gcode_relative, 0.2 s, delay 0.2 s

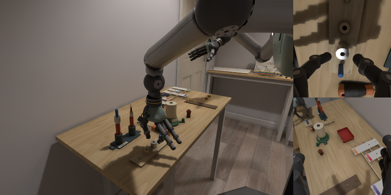R 485 -208 1116, 49 71 -51, 84 -55 4, 126, tips 0 -75 145, 23 74 147, 0 74 147, -23 74 147. L 515 365 855, 0 0 -100, 99 -15 0, 36, tips 0 28 145, 23 -102 129, 0 -26 147, -23 -102 129. Base. Camera 250 885 1238, 47 -82 -34, -87 -49 -1

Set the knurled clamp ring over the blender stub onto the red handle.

T2 G91 G1 X0.4 Y-0.7 Z-6.7 A0.0 B0.0 C0.0 S28.7
T2 M100 (thumb) 0.0 -5.4 0.1
T2 M100 (middle) 0.0 4.8 0.1
